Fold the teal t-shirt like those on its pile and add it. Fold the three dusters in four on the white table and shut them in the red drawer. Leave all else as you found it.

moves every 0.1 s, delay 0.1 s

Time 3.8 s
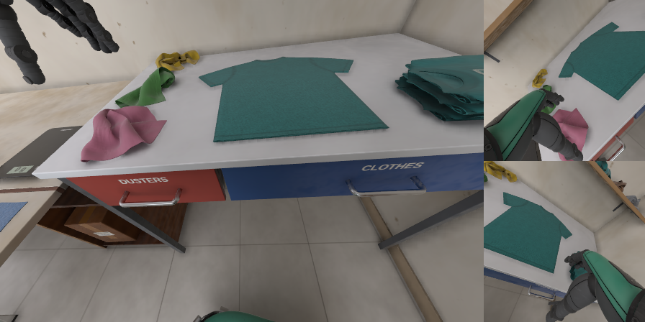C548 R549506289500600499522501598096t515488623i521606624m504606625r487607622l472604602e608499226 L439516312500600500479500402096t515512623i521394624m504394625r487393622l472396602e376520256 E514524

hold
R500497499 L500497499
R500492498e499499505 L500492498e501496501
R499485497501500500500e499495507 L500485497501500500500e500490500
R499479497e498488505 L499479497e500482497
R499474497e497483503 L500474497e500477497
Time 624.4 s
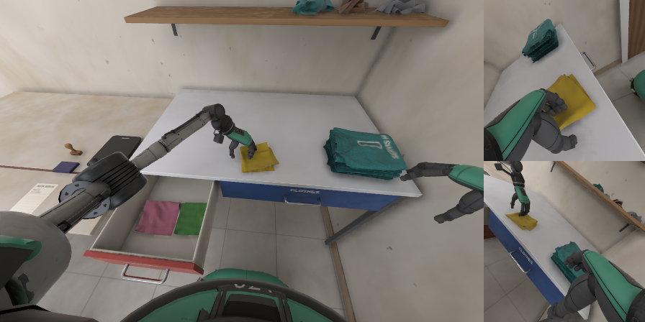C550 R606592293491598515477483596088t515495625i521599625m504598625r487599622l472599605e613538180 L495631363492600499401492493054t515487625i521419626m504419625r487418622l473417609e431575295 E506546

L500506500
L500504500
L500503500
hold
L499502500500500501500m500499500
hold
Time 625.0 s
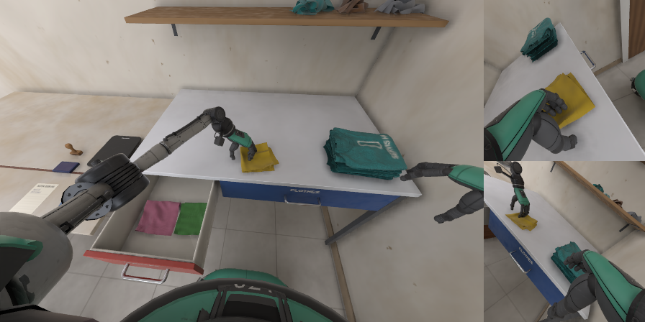C550 R606592293491598516477483596088t515495625i521599625m504598625r487599622l472599605e613538180 L496633363492600499401492493053t515487625i521420626m504420625r487418622l473417609e432576295 E506546

hold
L493503500500498501500i500499500
L488503499500495501500m500498501
L483503499500493501500
L482504498500493501500
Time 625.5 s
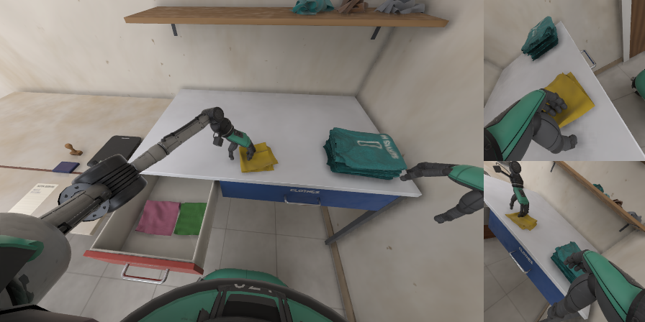C550 R605592293491598516477483596088t515495625i521599625m504598625r487599622l472599605e613538180 L494633363492600499401492490055t515487625i521418626m504418625r487418622l473417609e429576294 E506546

L482504498499493501500i500500499e482501494
L482504497499493501500m500501500e482500494
L482504497499491501500i500501500
L482504496499489501500m500502500
L481504495499487501500
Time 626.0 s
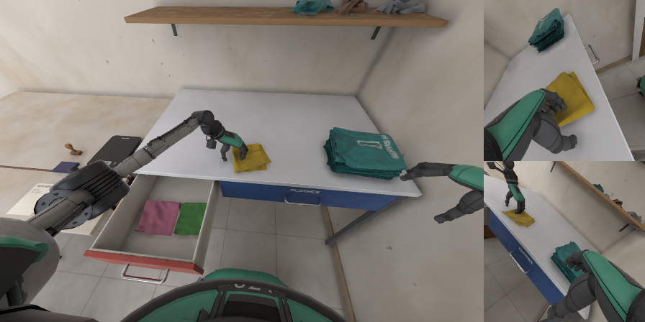C550 R606592293491598516477483596088t515495625i521599625m504598625r487599622l472599605e613538180 L486633362492600499403492478055t515488625i521418625m504417625r487418622l473417609e420577291 E506546

L480504494499487501500
L480503493499487501500
L481503493499487501500m500502501
L482503493499487501500i499501500
L483504494499487501500i499501500
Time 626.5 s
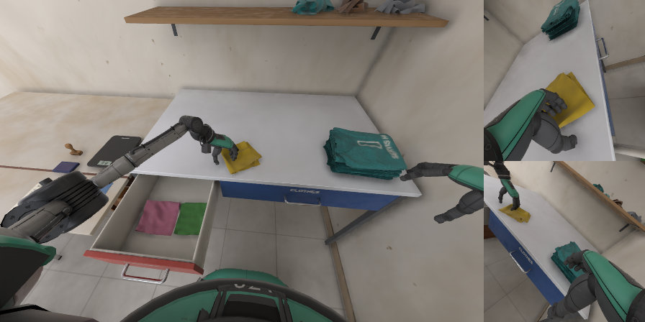C550 R606592293491598516477483596088t515495625i521599625m504598625r487599622l472599605e613538180 L477633359493600497410492457054t515488625i521418625m504418625r487418622l473417609e410578285 E506546

L483504493499486501500i500501500
L484503493499486501500i500501500
L484503493499486501500
L485503493498486501500m499500500
L485504493498485501500
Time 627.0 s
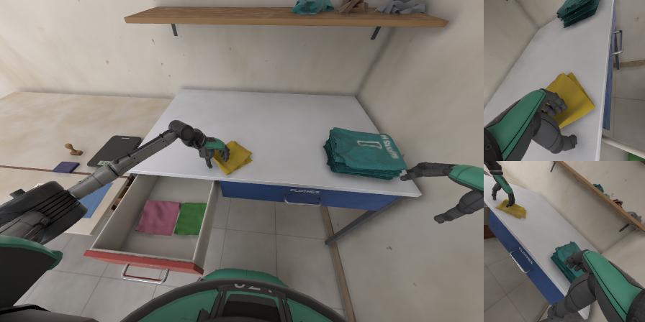C550 R606592293491598516477483596088t515495625i521599625m504598625r487599622l472599605e613538180 L470633356494600496422493438053t515488625i521419625m504419625r487418622l473417609e402578279 E506546

L486504492499485501500
L485503492499486501500
L486503491499486501500m500500501
L486504491499485500500
L486504491500485500500
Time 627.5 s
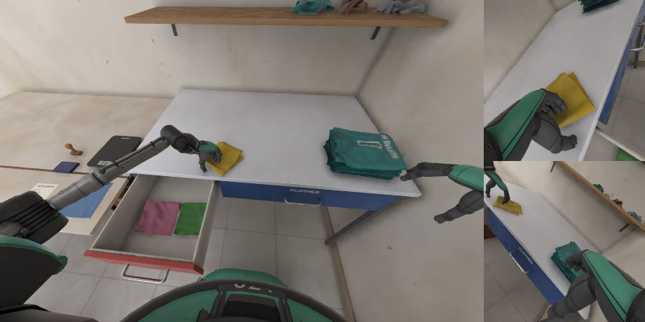C550 R606592293491598516477483596088t515495625i521599625m504598625r487599622l472599605e613538180 L464633352495600494439493421054t515488625i521419625m503419625r487418622l473417609e396578273 E506546

L486504491501484500500i501499501
L486504490501484500500m500500501
L487504490501484499500
L487505490501485499500r500499500l500499500
L488506489504487499500m500501500
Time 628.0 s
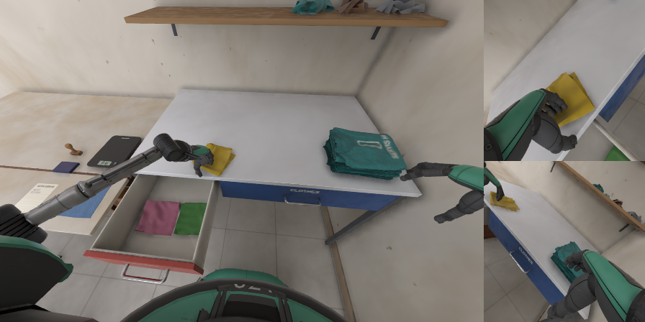C550 R606592293491598516477483596088t515495625i521599625m504598625r487599622l472599605e613538180 L458633348499600497461497408054t515488625i522418626m504418626r487418622l473417609e391577266 E506546

L489506488507489499500t500501500i500499499
L490507487509490498500m500501500e488497480
L491508487510491498500i499499499m500501500
L491508487510491498500m500501500
L492508488510491497500t500501500m500501500r500499500l500499500
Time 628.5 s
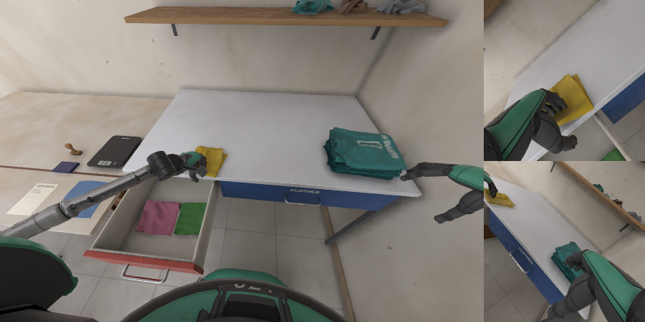C550 R606592293491598515477483596088t515495625i521599625m504598625r487599622l472599605e613538180 L454634344502599511479511403056t515488625i521418625m504417625r487418622l473416609e386576257 E506546

L493508489511493498500m500501500
L493509490512496498500
L494509490512497498500
L494509490512498498500t500501500r500499500
L495508491513498499500i500500501
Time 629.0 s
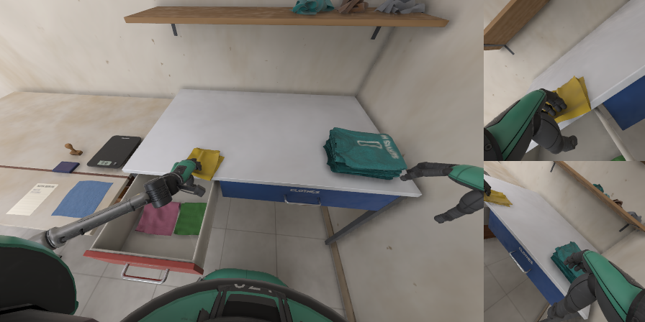C550 R606592293491598516477483596088t515495625i521599625m504598625r487599622l472599605e613538180 L451636339504595532488532406058t515489625i521417625m505414625r487417622l473415609e384578246 E506546

L495508492513498499500m499505500e505509478
L496508493511498499500
L497507494510499499500m499506500
L497507495509499499500i501501500
L497507495509499499500m500506500
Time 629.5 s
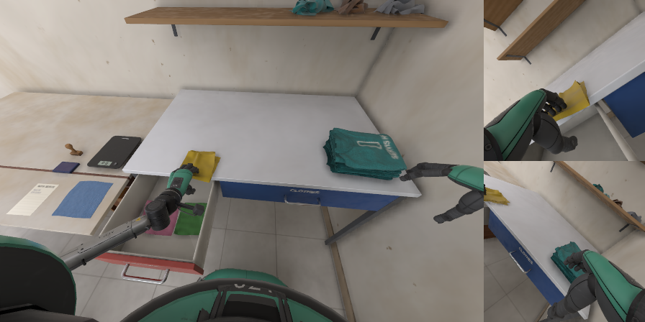C550 R606592293491598516477483596088t515495625i521599625m504598625r487599622l472599605e613538180 L450638337505586552491552415060t515490625i521416626m504415625r487416622l473415609e386583236 E506546

L498506496509499499500i501502500
L499506496509500498500
L499505498506500499500m500506500
Li500502499m500506499
L500503499
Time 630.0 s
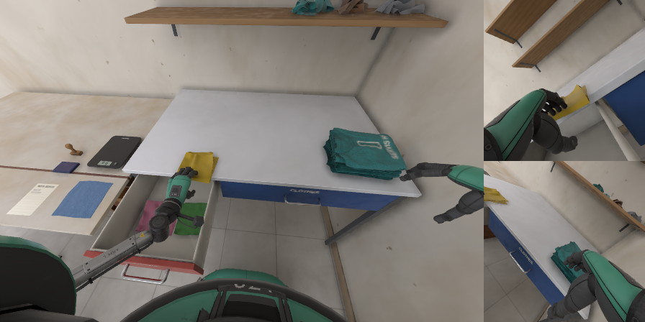C550 R606592293491598516477483596088t515495625i521599625m504598625r487599622l472599605e613538180 L449640336507576564492565424059t515490625i522416626m504415626r487416622l473415609e390587229 E506546

hold
Li499502500m500506499
hold
L500502500
L500501500
L500500501t500499500m500502500r500505500l500504500
L500500501t500494500i500504500r500507500l500506500
L500499502t500495500m501500500r500504500l500504500
